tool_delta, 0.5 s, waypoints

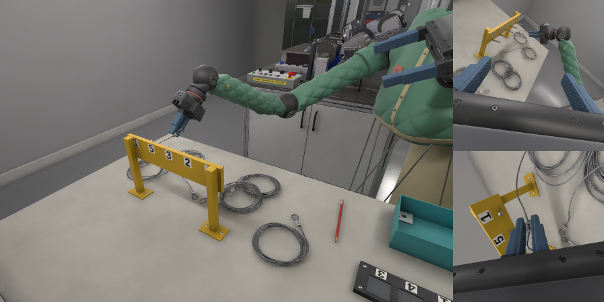R -172 351 744, -48 68 -56, 48 73 49, 10. L 300 98 502, -85 39 36, 24 -32 92, 110. Camera 512, -1 50 87, 100 1 0

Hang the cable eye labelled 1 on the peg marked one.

R510491499497504544490 L500500500500500500500
